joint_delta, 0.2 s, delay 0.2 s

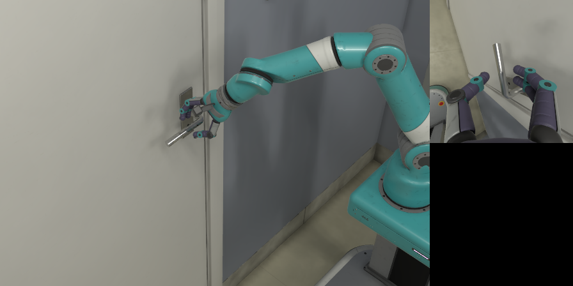R joints 49 20 95 -23 31 47, 383 -419 1064, 32 -56 -77, -15 -83 54, 35, tips 0 -25 122, 10 24 123, -10 24 123. Torso joints 538. Camera 1208 440 2224, -50 -48 -72, -69 73 0

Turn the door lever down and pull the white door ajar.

R519606424596486336501t500500500i500500500m500501500
